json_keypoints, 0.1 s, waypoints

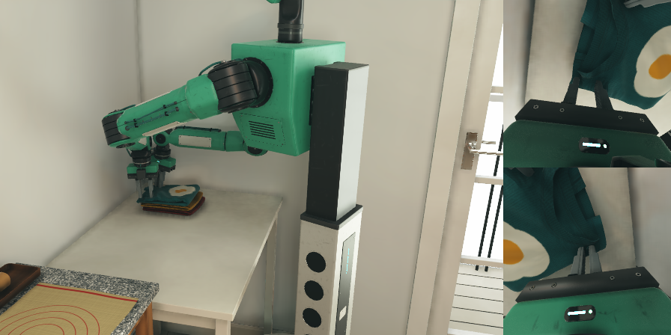R 697 -93 844, 13 4 -99, 97 21 14, 9. L 640 34 852, -6 -4 -100, -81 -59 7, 31. Base. Camera -705 1300 1586, 53 -78 -32, -82 -57 3
{"right": {"points": [681.0, -97.6, 962.7, 682.9, -96.2, 841.9, 710.9, -90.0, 845.9]}, "left": {"points": [646.8, 38.6, 971.5, 619.6, 19.5, 853.4, 660.4, 49.2, 850.1]}, "base": [0.0, 0.0, 0.000]}

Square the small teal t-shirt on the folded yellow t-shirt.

{"right": {"points": [680.3, -98.7, 962.2, 681.6, -97.5, 841.3, 710.0, -91.3, 845.3]}, "left": {"points": [646.0, 38.0, 963.6, 619.6, 19.5, 845.2, 660.4, 49.2, 842.3]}, "base": [0.8, -0.2, -0.001]}
